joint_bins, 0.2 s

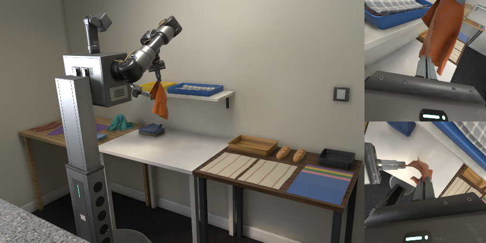R joints 123 6 -108 105 -68 15 138, 511 -33 1291, 23 4 -97, 76 -63 15, 3. L joints 79 43 -112 129 5 -34 76, 493 49 1179, 53 -75 -40, -82 -57 0, 2. Torso joints 940. Base. Camera -1066 -1552 1645, 73 62 -29, 63 -77 -6

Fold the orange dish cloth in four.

128 128 128 128 128 128 128 0 128 128 128 128 128 128 128 1 128 128 128 128
